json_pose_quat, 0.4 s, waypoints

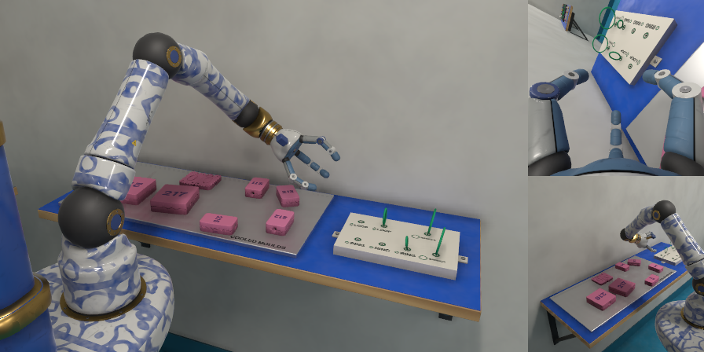R 540 -294 119, -7 -87 -48, 3 48 -88, 86, tips 0 -52 147, 44 25 146, -44 25 146. Base. Camera -530 -577 584, 85 35 -40, 38 -92 0
{"arm": {"position": [0.540, -0.294, 0.119], "rotation": [0.023, -0.029, -0.861, 0.508], "gripper": 0.086, "thumb": [0.000, -0.052, 0.147], "index": [0.044, 0.025, 0.146], "middle": [-0.044, 0.025, 0.146]}, "base": [0.000, 0.000, 0.000]}

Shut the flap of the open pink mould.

{"arm": {"position": [0.561, -0.148, 0.126], "rotation": [0.019, -0.015, -0.925, 0.380], "gripper": 0.111, "thumb": [0.000, -0.064, 0.147], "index": [0.055, 0.032, 0.146], "middle": [-0.056, 0.032, 0.146]}}
